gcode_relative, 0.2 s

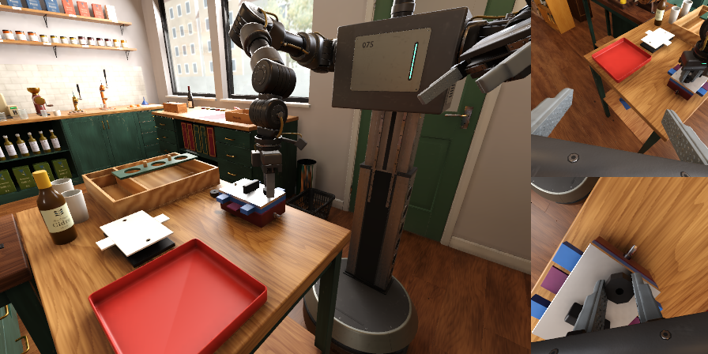R 558 -121 94, 0 0 -100, 63 78 0, 31. L 533 232 360, 64 -50 -58, -72 -66 -21, 110. Camera 1011 280 382, -68 -62 -38, -67 74 -2

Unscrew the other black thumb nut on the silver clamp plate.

T1 G91 G1 X0.7 Y0.5 Z0.0 A0.0 B0.0 C-0.3 S40.5
